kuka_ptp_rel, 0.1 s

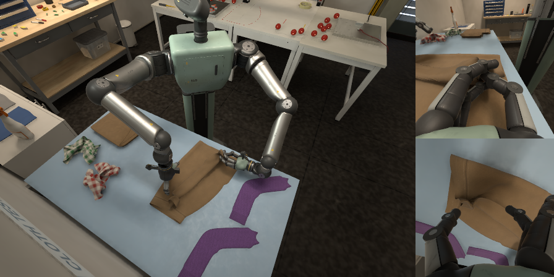R joints 110 37 -126 99 -65 9 -16, 557 -251 923, 4 -3 -100, -97 26 -5, 85, tips 0 -56 145, 23 103 129, 0 47 147, -23 102 129. L joints 73 26 -117 63 -42 83 93, 433 53 876, -64 -76 -14, -75 65 -12, 0, tips 0 0 140, 23 14 139, 0 -13 150, -23 12 140. Torso joints 748. Base. Camera 996 -150 1824, -59 12 -80, 19 98 0

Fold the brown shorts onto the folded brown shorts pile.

R: PTP_REL {A1 -0.32, A2 -0.40, A3 0.26, A4 -1.54, A5 -0.40, A6 0.97, A7 -4.58}
R: GRIP(67.7)
R: SET_thumb({thumb_x 0.0, thumb_y 2.8, thumb_z 0.0})
R: SET_middle({middle_x 0.0, middle_y -3.2, middle_z 0.0})
L: PTP_REL {A1 0.05, A2 0.07, A3 0.06, A4 0.12, A5 -0.05, A6 -0.05, A7 0.02}
